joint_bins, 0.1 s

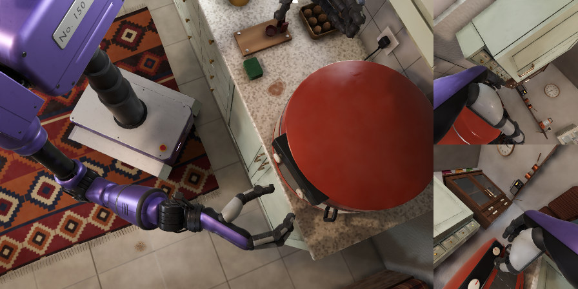R joints 16 13 -1 111 39 -29 62, 887 -271 238, 59 81 0, 80 -58 18, 78, tips 26 30 218, 37 134 219, 7 134 219, -22 135 213, -48 139 191. L joints 120 65 -117 126 -22 -24 -148, 774 186 510, 28 -96 8, -96 -28 -1, 168, tips 26 18 216, 37 -182 218, 7 -183 219, -22 -184 213, -49 -181 180. Torso joints 452. Camera 736 -404 1212, -9 23 -97, 92 39 1

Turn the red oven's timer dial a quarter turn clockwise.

130 126 127 126 127 128 128 109 128 132 128 128 124 128 128 124 128 128 124 128 128 124 128 128 128 128 128 128 128 128 255 128 128 128 128 128 128 128 128 128 128 128 128 128 128 128 128
